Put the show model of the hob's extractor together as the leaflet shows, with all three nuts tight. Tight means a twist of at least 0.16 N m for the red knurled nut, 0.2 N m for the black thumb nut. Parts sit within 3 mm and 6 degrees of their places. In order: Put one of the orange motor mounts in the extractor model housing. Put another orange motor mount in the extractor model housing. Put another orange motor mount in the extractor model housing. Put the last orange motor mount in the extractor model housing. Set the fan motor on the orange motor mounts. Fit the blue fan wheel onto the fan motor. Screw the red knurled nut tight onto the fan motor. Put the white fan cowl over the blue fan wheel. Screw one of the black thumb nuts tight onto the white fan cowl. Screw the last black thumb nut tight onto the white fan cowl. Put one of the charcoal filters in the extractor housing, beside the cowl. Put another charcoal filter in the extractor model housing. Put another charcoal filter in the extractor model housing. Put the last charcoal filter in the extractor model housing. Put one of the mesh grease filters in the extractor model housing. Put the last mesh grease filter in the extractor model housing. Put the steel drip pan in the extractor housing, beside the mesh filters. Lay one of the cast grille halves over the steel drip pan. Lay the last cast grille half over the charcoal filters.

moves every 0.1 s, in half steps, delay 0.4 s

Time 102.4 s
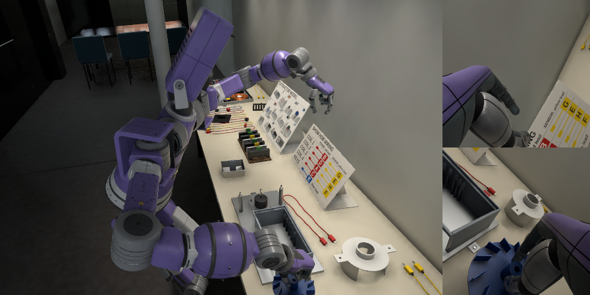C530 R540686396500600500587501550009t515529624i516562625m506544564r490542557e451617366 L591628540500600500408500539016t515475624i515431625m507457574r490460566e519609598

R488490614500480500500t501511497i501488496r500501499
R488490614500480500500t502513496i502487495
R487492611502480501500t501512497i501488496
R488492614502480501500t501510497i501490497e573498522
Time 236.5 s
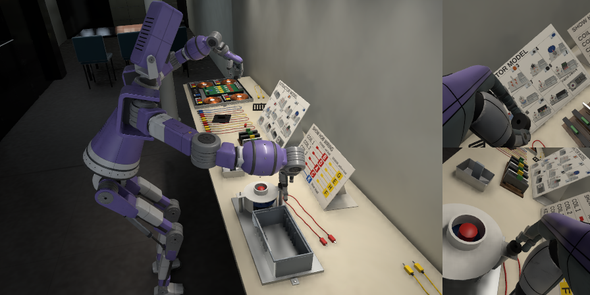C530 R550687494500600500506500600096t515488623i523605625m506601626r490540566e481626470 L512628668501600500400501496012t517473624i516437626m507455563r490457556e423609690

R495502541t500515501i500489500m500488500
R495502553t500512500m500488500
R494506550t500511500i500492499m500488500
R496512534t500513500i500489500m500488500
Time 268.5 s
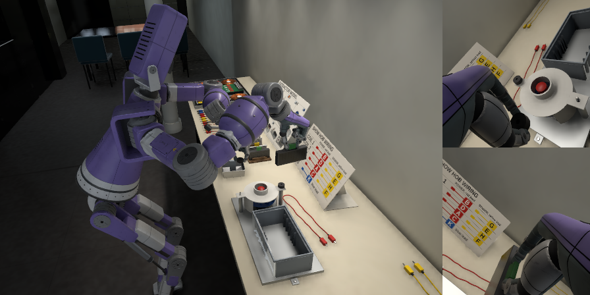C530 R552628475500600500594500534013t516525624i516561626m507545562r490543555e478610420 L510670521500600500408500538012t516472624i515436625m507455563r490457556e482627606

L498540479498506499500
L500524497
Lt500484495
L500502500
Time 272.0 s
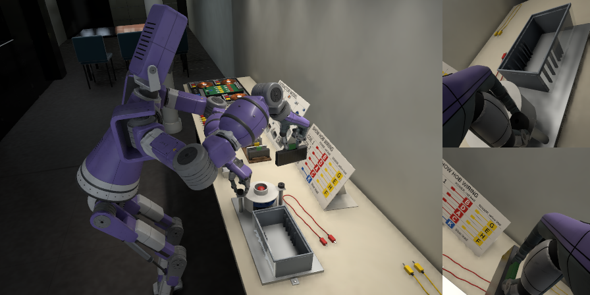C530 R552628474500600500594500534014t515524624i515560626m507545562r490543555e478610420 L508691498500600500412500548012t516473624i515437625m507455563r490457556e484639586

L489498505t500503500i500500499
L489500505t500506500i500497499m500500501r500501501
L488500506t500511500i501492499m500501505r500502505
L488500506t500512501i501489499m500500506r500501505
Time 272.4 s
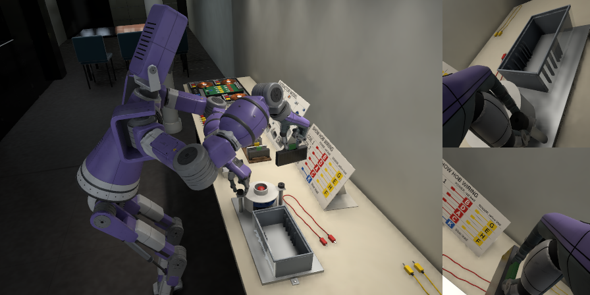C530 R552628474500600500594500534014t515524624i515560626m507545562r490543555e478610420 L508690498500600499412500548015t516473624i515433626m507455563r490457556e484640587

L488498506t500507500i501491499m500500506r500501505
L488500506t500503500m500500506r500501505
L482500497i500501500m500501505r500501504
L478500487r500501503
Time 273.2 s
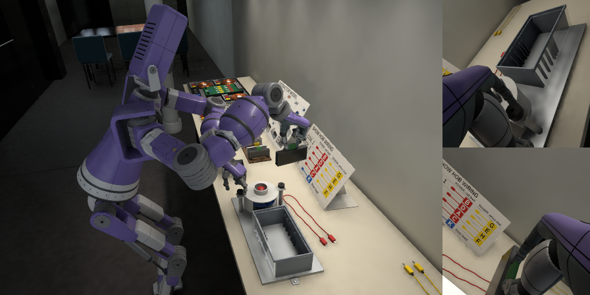C530 R552628475500600500594500534014t515524624i515560626m507545562r490543555e478610420 L503690500500600499412500548037t515487624i515413625m507456573r490459565e483641589

L492502529i500506500
L501502533
L512500531i499499500
L521500525
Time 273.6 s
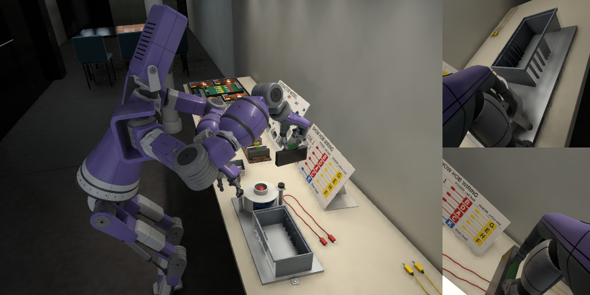C530 R552628474500600500594500534014t515524624i515560626m507545562r490543555e478610420 L497690499500600499412500548034t516487624i516419626m507456574r490460566e484641587

L528500515i498495499
L532500503i499493499
Rt500512497 L527500490i499492500
L522500479i499490501e508490479
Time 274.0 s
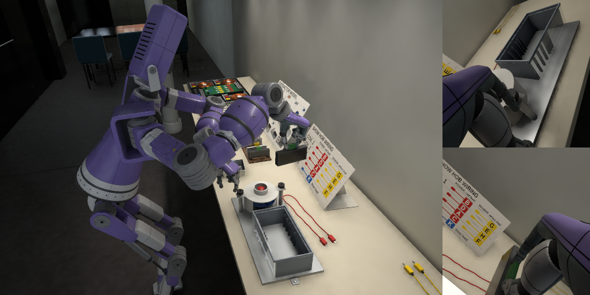C530 R552628475500600500594500534014t515524624i515560626m507545562r490543555e478610420 L497690505500600499412500548031t515487624i516426626m507456574r490460566e482641593

L509500470i500493500
L500500466i501495500
L487500466
L476500471i503501501
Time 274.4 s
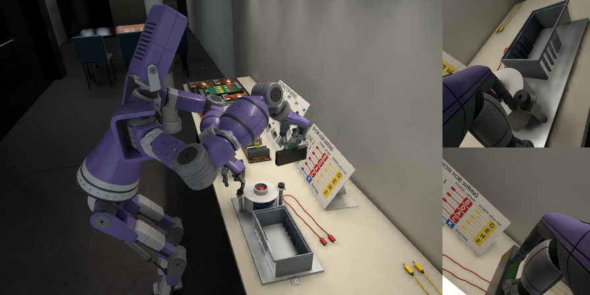C530 R552628475500600500594500534013t515524624i515560626m507545562r490543555e478610420 L503690506500600499412500548033t515487624i514422625m507456574r490460566e482640595

L471500482i502503501
L471500496i502505500
L476500510i500506500
L479500519i500506500
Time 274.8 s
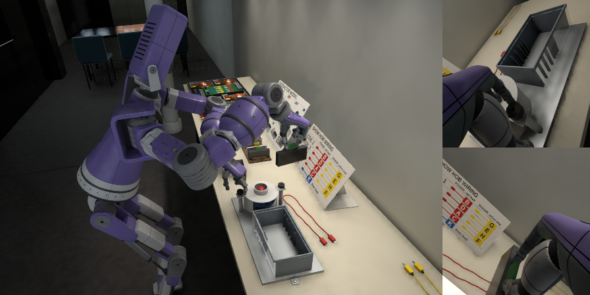C530 R552628474500600500594500534013t515524624i515560626m507545562r490543555e478609420 L503690500500600499412500548038t515487624i514413625m507456574r490460566e484640589

L490500527i499505500
L501500533
L516500533e499488529
L524500529i498499500
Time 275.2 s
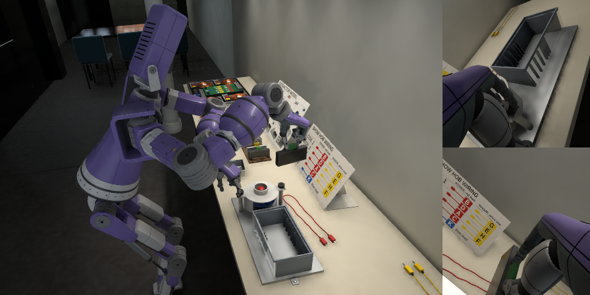C530 R552628474500600500594500534013t515524624i515560626m507545562r490543555e478609420 L497690499500600499412500548036t516487624i516416625m507456574r490460566e483641587

L530502516i498496500
L534502504i498494500
L530500492i498492500
L524500480i499490500
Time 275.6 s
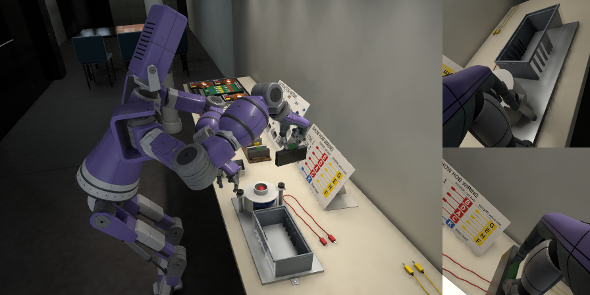C530 R552628475500600500594500534013t515524624i515560626m507545562r490543555e478610420 L497690505500600499413500548031t515487624i516425625m507456574r490460566e483641593

L512500469i500491500
L501500464i501493500
L487498466
L478498472i502501501
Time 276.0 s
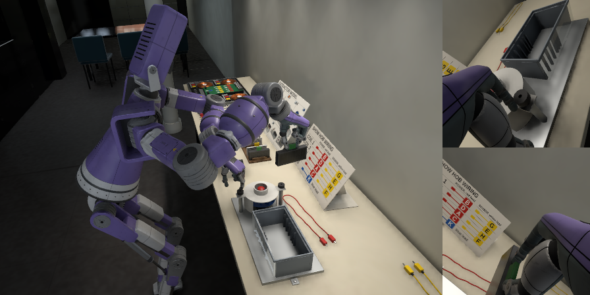C530 R552628475500600500594500534013t515524624i515560626m507545562r490543555e478610420 L503690506500600499412500548032t515487624i514423625m507456574r490460566e483640595

L473500483i502504501
L471500496i502505501e500498493
L474500509i501506500
L482500519i500507500
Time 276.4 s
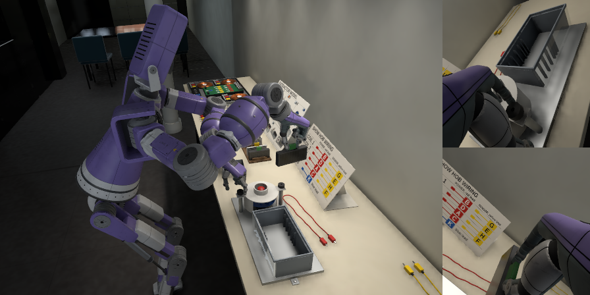C530 R552628474500600500594500534013t515524624i515560626m507545562r490543555e478610420 L502690500500600499412500548038t515487624i514412625m507456574r490460566e484640589

L490502527
L501500533i499504500
L514500532
L524500529i498499499
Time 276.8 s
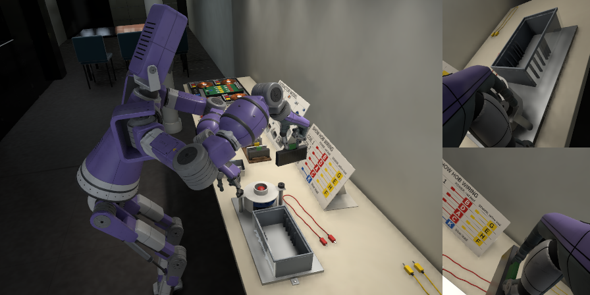C530 R552628474500600500594500534013t515524624i515560626m507545562r490543555e478609420 L497690499500600499412500548036t515487624i516417626m507456574r490460566e484641587

L532502518i498496499
L533502506i498494500
L529500491i498492500
L525500479i499490501
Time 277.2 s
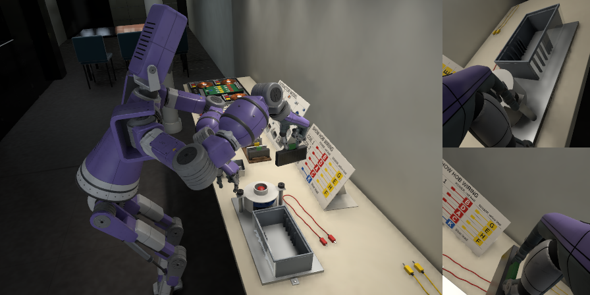C530 R552628475500600500594500534013t515524624i515560626m507545562r490543555e478609420 L497690505500600499413500548031t515487624i517425626m507456574r490460566e483641593

L512498469i500491500e510494468
L500498466i501493500
L487498466i502497500
L479498471i502501501
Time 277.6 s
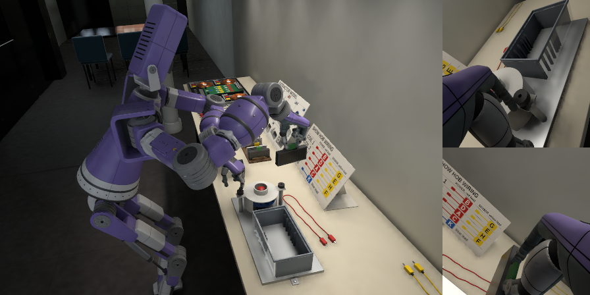C530 R552628475500600500594500534013t515524624i515560626m507545562r490543555e478609420 L503691506500600499412500548032t515487624i514423625m507456574r490460566e482640595

L483500483i502504501
Li501506501
Rt502512497i502489496 Li501506500
Li500506500
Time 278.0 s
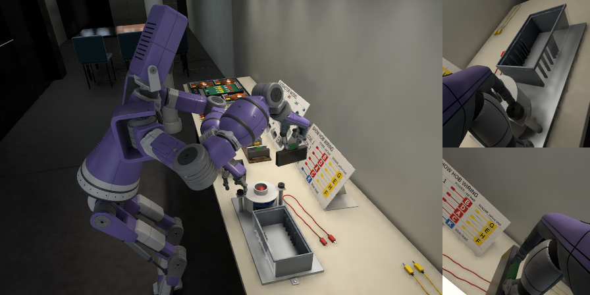C530 R552628474500600500594500534013t515524624i515560626m507545562r490543555e478610420 L502690500500600499412500548038t515487624i514412625m507456574r490460566e484640589

Li500507500
L493500500i500507500
L483500500i500508500
L475500507i500509500
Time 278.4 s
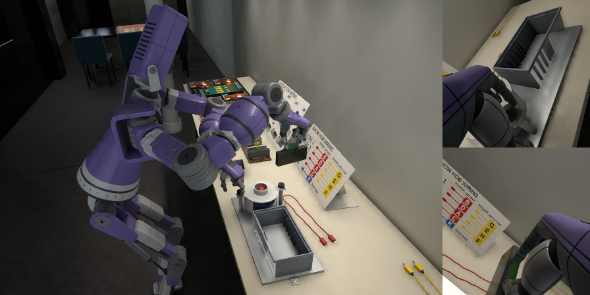C530 R552628474500600500594500534013t515525624i516560625m507545562r490543555e478610420 L501690498500600499412500548037t515487624i515415626m507456574r490460566e484640587

L477500515
L484500526i500507499
L495500531
L506500529i499500499e498490528
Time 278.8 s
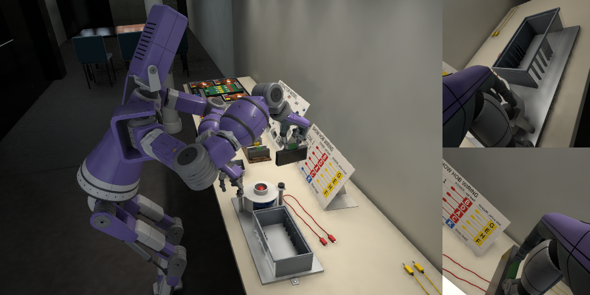C530 R552628474500600500594500534013t515525624i516561625m507545562r490543555e478610420 L499690498500600499412500548036t515487624i515416626m507456574r490460566e484641587

L516500526i499497500
L523500519i499495500
L529500511i499494501
L531500498i499492501
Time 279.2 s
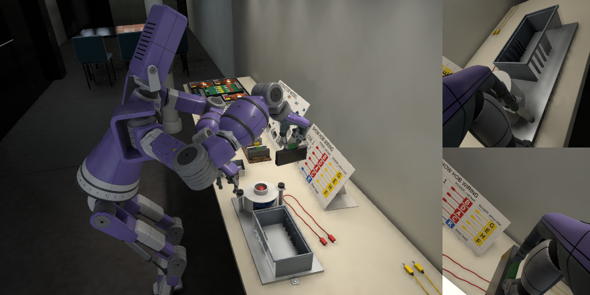C530 R552628475500600500594500534013t515525624i516561625m507545562r490543555e478610420 L496690503500600499412500548031t515487624i516425625m507456574r490460566e483641591

L526500484i500491501
L516500474i500491500
L504500466
L491500464i501496500
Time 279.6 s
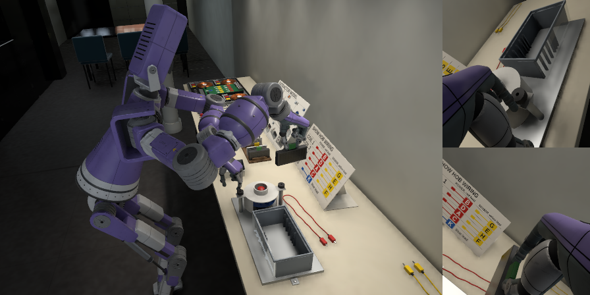C530 R552628475500600500594500534013t515525624i516561625m507545562r490543555e478610420 L501690507500600499412500548031t515487624i515425625m507456574r490460566e483640595

L482500467
L475500477i502503501
L471500489i502505500e502500487
L472500502i501506500
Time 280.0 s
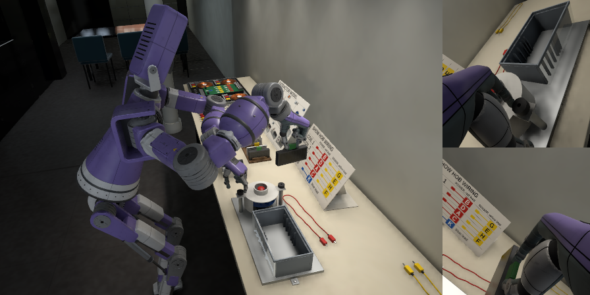C530 R552628475500600500594500534013t515525624i516561625m507545562r490543555e478610420 L504690502500600499412500547037t515487624i513415625m507456574r490460566e483640591

L475500514i500507500
L485500524i500506500
L495500531i499505500
L508502533
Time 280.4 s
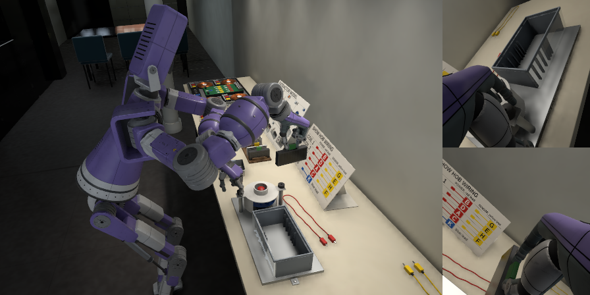C530 R552628474500600500594500534013t515525624i516561625m507545562r490543555e478610420 L499690498500600499412500548037t516487624i516414625m507456574r490460566e484641587

L520502531
L527500521i498497500
L532500510i498495500
L531500498i499493500
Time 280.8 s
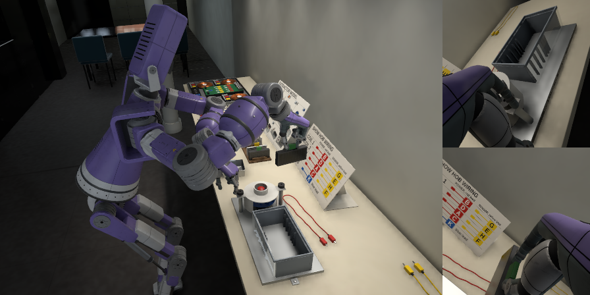C530 R552628474500600500594500534013t515525624i516561625m507545562r490543555e478610420 L496690503500600499413500549033t515487624i517422625m507456574r490460566e483641590

L528500485i499492500e506490485
L516500474i500491500
L504500466i500492500
L494500464i501494500
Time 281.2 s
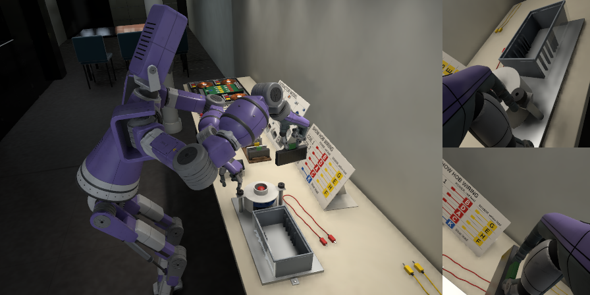C530 R552628475500600500594500534013t515525624i516561625m507545562r490543555e478610420 L501690507500600499412500548031t515487624i515426625m507456574r490460566e482640595

L482498467i502498501
L475498477i503502501
L469500488i502505501
L472500502i501506500
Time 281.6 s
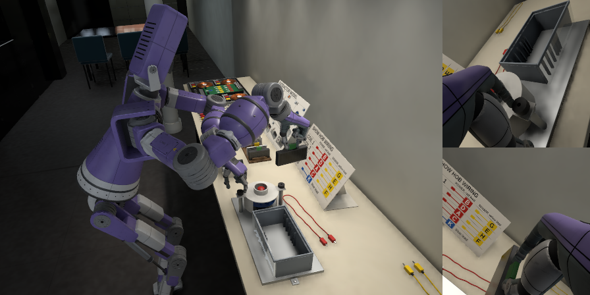C530 R552628475500600500594500534013t515525624i516561625m507545562r490543555e478609420 L504691502500600499412500547037t515487624i513415625m507456574r490460566e483639591

L478500514i500506500
L485500524i500506500e499494519
L496502529
L508500533i498503499
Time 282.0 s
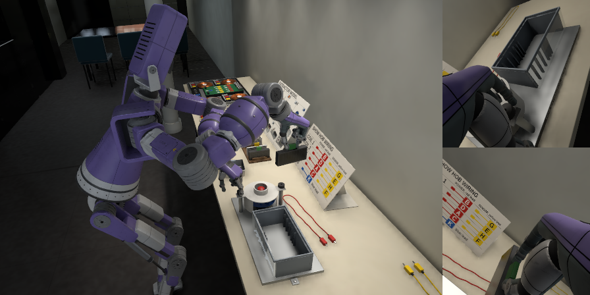C530 R552628474500600500594500534013t515525624i516561625m507545562r490543555e478609420 L499690498500600499412500548037t516487624i516414626m507456574r490460566e484641587

L521502532
L527500524
L532500510i498496500
L530500496i499494500
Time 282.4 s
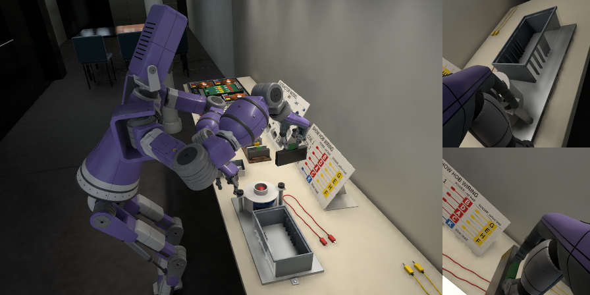C530 R552628474500600500594500534013t515525624i516561625m507545562r490543555e478609420 L496690502500600499413500549033t515487624i517422626m507456574r490460566e483640590

L525500486i499493501
L516500474i500492501
L507500466i500492501
L498500469
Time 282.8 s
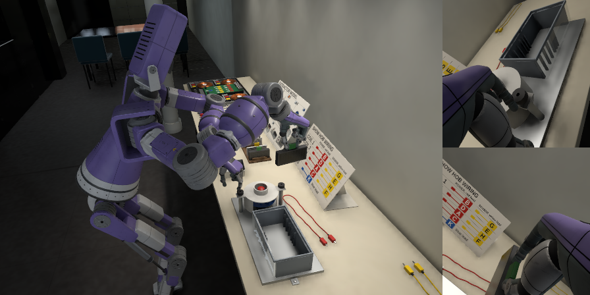C530 R552628475500600500594500534013t515525624i516561625m507545562r490543555e478609420 L501690507500600499412500548031t515487624i515425625m507456574r490460566e483639595

L494500481i502499500
Li502502500
Li502503500
Li502504500
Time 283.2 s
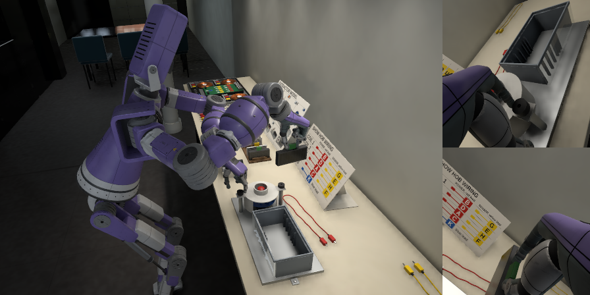C530 R552628475500600500594500534013t515525624i516561625m507545562r490543555e478609420 L504690502500600499412500548036t515487624i513415625m507456574r490460566e483639591

L497500498i501505500
L493500495i501506500
L489500492500500500500i501507500
L487500491i501508500
L486500492i501509500
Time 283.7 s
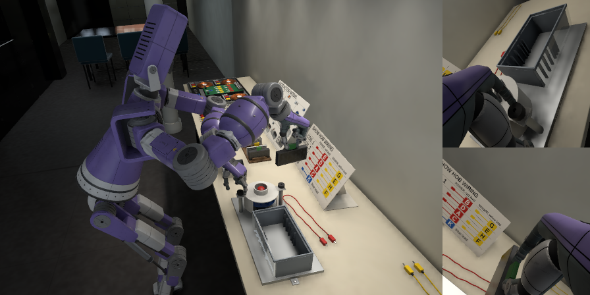C530 R552628475500600500594500534013t515525624i516561625m507545562r490543555e478609420 L504690501500600499412500548037t516487624i515414625m507456574r490460566e484640589

L486500495i501510500e503494492
L485500497i500511499
L486500500i500512499
L484500501
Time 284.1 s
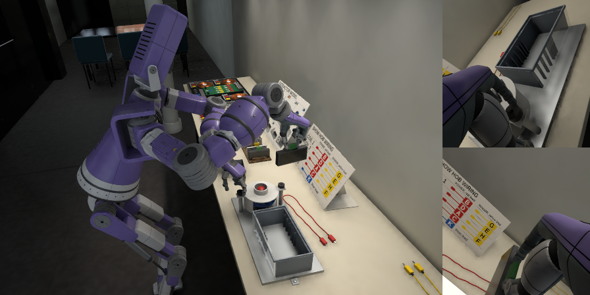C530 R552628474500600500594500534013t515525624i516561625m507545562r490543555e478609420 L502690499500600499412500547037t516487624i515414625m507456574r490460566e484640588

L487500505i500511499
L487500508i499510499
L493500510i499504500
L493500510i499499501
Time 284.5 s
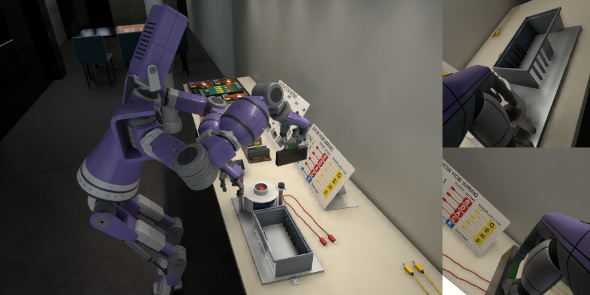C530 R552628474500600500594500534013t515525624i516561625m507545562r490543555e478609420 L500690498500600499412500548036t516487624i516416625m507456574r490460566e484640587

L495500511i500494501
L496500512i500492500
L499500512i500492500
L501500513i499493500
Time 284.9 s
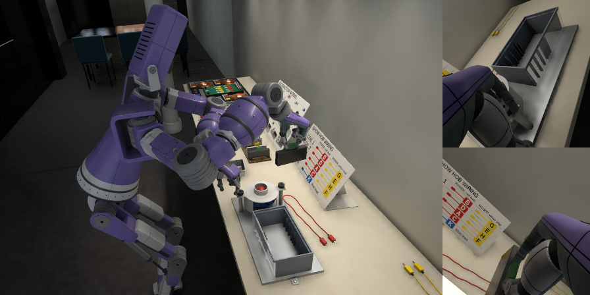C530 R552628475500600500594500534013t515525624i516561625m507545562r490543555e478609420 L497690499500600499412500548030t515487624i515428624m507456574r490460566e484640588

L505502513i498493500
L508502516
L511500515i497493500
L500500497
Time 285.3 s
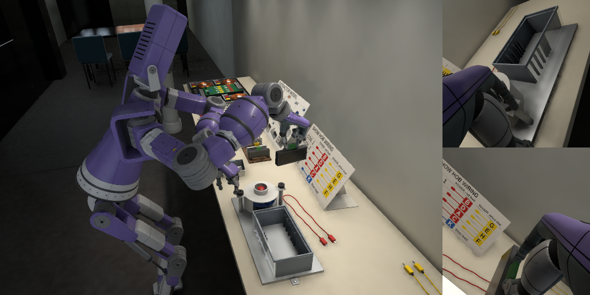C530 R552628474500600500594500534013t515525624i516561625m507545562r490543555e478609420 L496690501500600499412500548033t515487624i516423625m507456574r490460566e483640590

Li497492500
Li497491500
Li499492500
Li499491500
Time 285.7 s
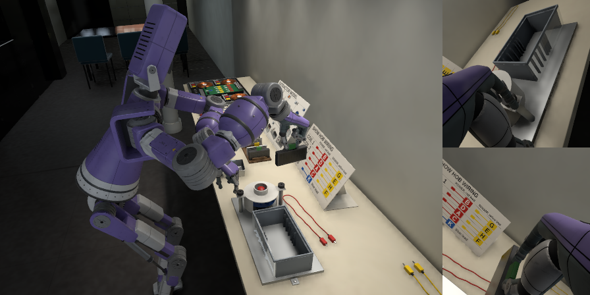C530 R552628474500600500594500534013t515525624i516561625m507545562r490543555e478609420 L496690503500600499413500549033t515487624i517422625m507456574r490460566e483640592

hold
L503498500
L503492500i500491500
L506484499
L506478499
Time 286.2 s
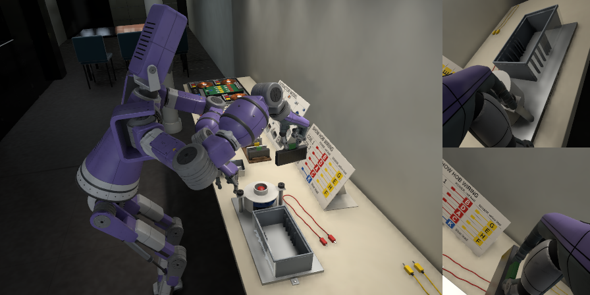C530 R552628475500600500594500534013t515525624i516561625m507545562r490543555e478609420 L495690503500600499412500548034t515487624i514421625m507456574r490460566e483641591

L504478498
hold
Li501504500
Li501507500
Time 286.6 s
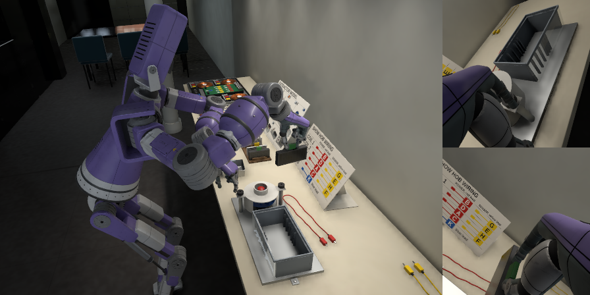C530 R552628475500600500594500534013t515525624i516561625m507545562r490543555e478609420 L496688503499600499412500548035t515487624i515418626m507456574r490460566e483640591

hold
Lt499501500i500502500m500500501
Lt499505501i501494501m499500510
Lt500514501i504487501m498488532
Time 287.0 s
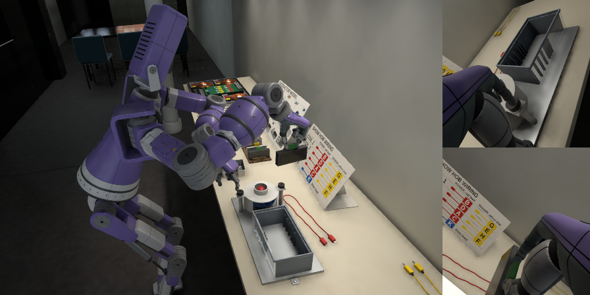C530 R552628474500600500594500534013t515525624i516561625m507545562r490543555e478609420 L496686502500600499412500548037t515487624i515415625m507456574r490460566e484639590

Lt500520499i507480499m499460546
Lt500519498i506486499m500447538
Li505490498m502457518
Lm501474502
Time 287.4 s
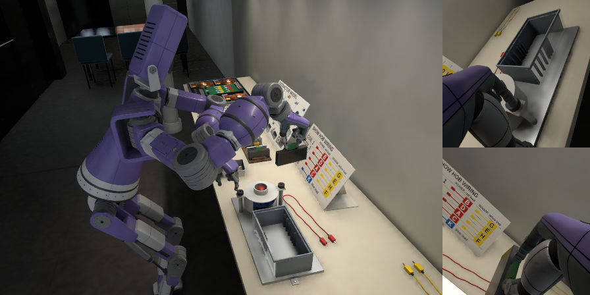C530 R552628474500600500594500534013t515525624i516561625m507545562r490543555e478609420 L496686502500600499412500548040t515491625i516414626m506457581r490460566e484639590

Lm501487499
hold
L507500497t500495501i500504500m500506499
L523502492t500490501i500510500m500511499
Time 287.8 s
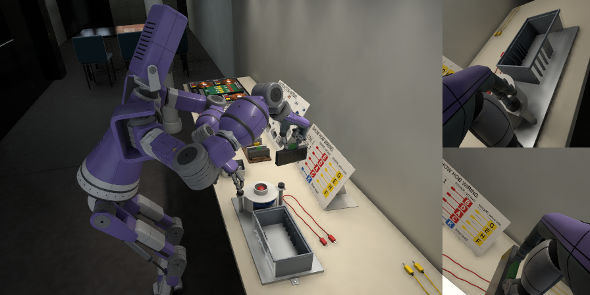C530 R552628474500600500594500534013t515525624i516561625m507545562r490543555e478609420 L496686502500600499412500548096t515512623i524397625m506400627r490460566e484639590

L539502486t500486501i500509500m500511500
L550504481503500500500t500486500i500506498m500512500
L547506482t500487500i500507499m500513500e507490480
L534512487t500487500i500511500m500512500e505494486
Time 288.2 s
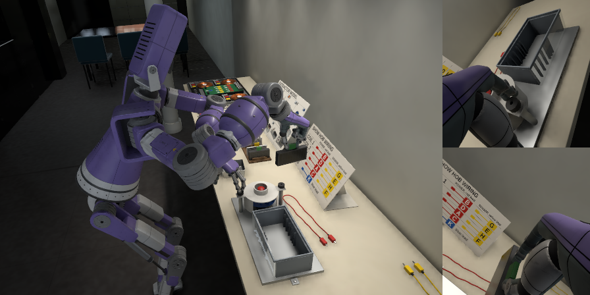C530 R552628475500600500594500534013t515525624i516561625m507545562r490543555e478609420 L497686502500600499412500548095t515509624i524401626m506399625r490460566e484639590

L519516494t500487500i500513500m500512500
L507516497t500489500i500512500m500511500
L501514498t500498500i500505500m500505500
Lt500498500i500505500m500503500
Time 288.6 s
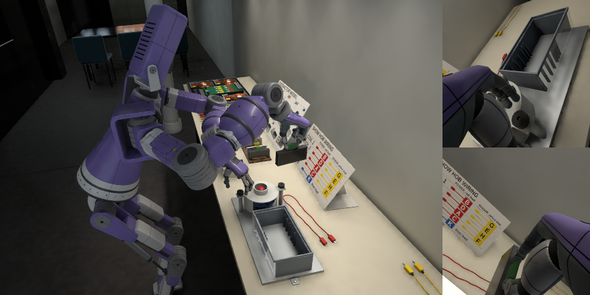C530 R552628474500600500594500534013t515525624i516561625m507545562r490543555e478609420 L506688499499600501412499548064t515492624i524412625m506415625r490460566e485638587

Lt500502500i500501500m500501500
L499500502t500496500i500503500m500503500r500500499
Lt500499500m500501500r500500501
Lt500496500i500502500m500501500r500499500
